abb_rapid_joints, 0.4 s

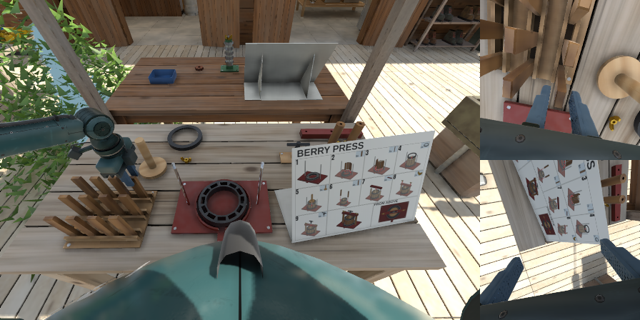R joints 132 103 -102 121 -89 100 -75, 337 -459 392, 35 1 -94, 93 7 35, 110. L joints 83 57 -104 92 85 -69 -54, 470 333 133, 0 0 -100, 100 0 0, 28. Torso joints 462. Base. Head 0 49. Camera 108 0 628, 66 0 -75, 0 -100 0
T_ROB_R: MoveAbsJ [131.5,103.3,-102.1,121.2,-89.2,99.6,-75.4], vmax, fine, tool0;
T_ROB_R: g_MoveTo 110.0;
T_ROB_L: MoveAbsJ [82.5,57.5,-104.5,91.6,85.2,-69.5,-54.3], vmax, fine, tool0;
T_ROB_L: g_MoveTo 27.7;
Set_torso [462.4];
Set_base [0.0,0.0,0.0];
Set_head [0.0,48.6];

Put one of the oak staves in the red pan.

T_ROB_L: MoveAbsJ [82.4,57.4,-104.5,91.5,85.1,-69.4,-54.3], vmax, fine, tool0;
T_ROB_L: g_MoveTo 0.0;
Set_base [0.0,-0.1,0.0];
